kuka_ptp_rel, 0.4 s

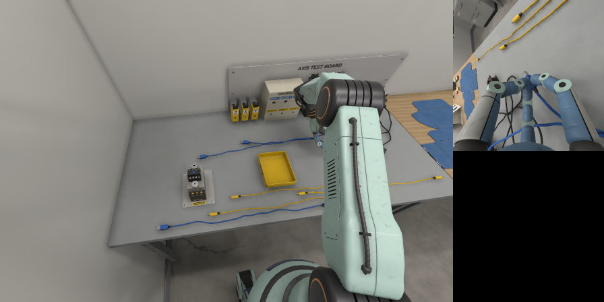R joints 17 59 64 144 -83 139, 465 -303 915, -56 -46 -69, 54 43 -72, 7, tips 0 -6 144, 13 5 146, -13 5 145. Torso joints 299. Base. Head -8 54. Camera 43 200 1542, 58 -8 -81, -14 -99 0

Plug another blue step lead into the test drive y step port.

PTP_REL {A1 -0.26, A2 -7.70, A3 8.48, A4 -6.16, A5 11.16, A6 -7.46}
GRIP(0.0)
SET_thumb({thumb_x 0.0, thumb_y 1.0, thumb_z -0.4})
SET_index({index_x -1.5, index_y -0.5, index_z -1.5})
SET_middle({middle_x 2.3, middle_y -1.0, middle_z -1.6})
